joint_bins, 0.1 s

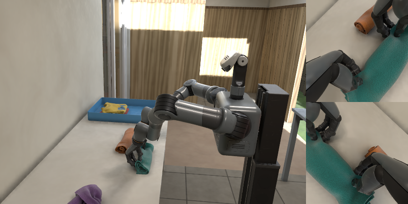R joints 62 75 -82 115 70 -50 46, 529 -210 832, -33 1 -94, 91 26 -32, 3, tips 18 41 122, 25 61 125, 6 60 125, -13 55 122. L joints 104 32 -120 102 80 -35 83, 527 -43 832, -34 0 -94, -90 28 33, 5, tips 18 -38 123, 25 -60 125, 6 -59 125, -13 -53 121. Torso joints 628. Base. Camera 321 1264 1605, 10 -95 -30, -99 -11 3

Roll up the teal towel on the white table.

127 133 128 127 133 131 120 0 128 128 128 128 128 128 128 128 128 128 128 128 127 121 131 121 131 125 128 0 128 128 128 128 128 128 128 128 128 128 128 128 129 128 128 128
